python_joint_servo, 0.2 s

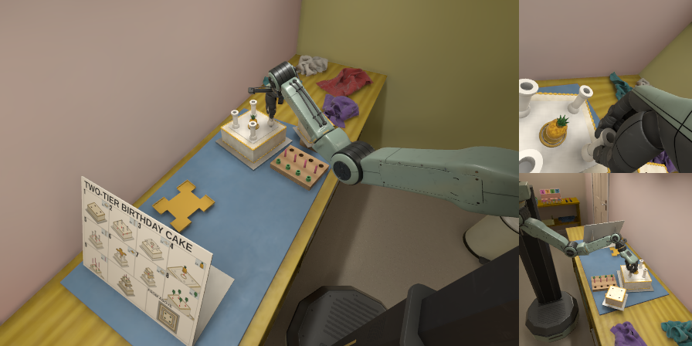R joints -65 48 68 -22 -82 32, 456 678 181, 4 3 -100, 87 50 4, 9, tips 20 39 148, 31 68 150, 8 67 149, -14 52 67. Torso joints 618. Base. Camera -319 293 790, 57 33 -75, 49 -87 -1
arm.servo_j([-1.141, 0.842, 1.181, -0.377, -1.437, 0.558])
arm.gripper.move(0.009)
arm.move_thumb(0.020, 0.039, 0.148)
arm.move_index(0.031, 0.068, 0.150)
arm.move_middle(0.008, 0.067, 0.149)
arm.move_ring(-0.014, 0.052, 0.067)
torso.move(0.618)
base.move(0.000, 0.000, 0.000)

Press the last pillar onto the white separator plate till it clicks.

arm.servo_j([-1.139, 0.825, 1.179, -0.379, -1.409, 0.567])
arm.gripper.move(0.000)
arm.move_thumb(0.024, 0.066, 0.138)
arm.move_index(0.027, 0.051, 0.143)
arm.move_middle(0.007, 0.054, 0.143)
arm.move_ring(-0.013, 0.052, 0.068)
